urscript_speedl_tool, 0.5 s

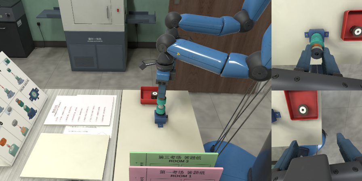R 162 575 981, 0 100 0, -12 0 99, 94. L 114 590 777, 0 100 0, 22 0 97, 28. Base. Camera 746, 0 60 80, 100 0 0

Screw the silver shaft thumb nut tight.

speedl(in_tool([0.000, 0.000, 0.000, 0.00, 0.00, 0.00]), a=5) # right
rq_move(1) # right
speedl(in_tool([0.000, 0.000, 0.000, 0.00, 0.00, 0.01]), a=5) # left
rq_move(151) # left
set_base([0.000, 0.000, 0.000])
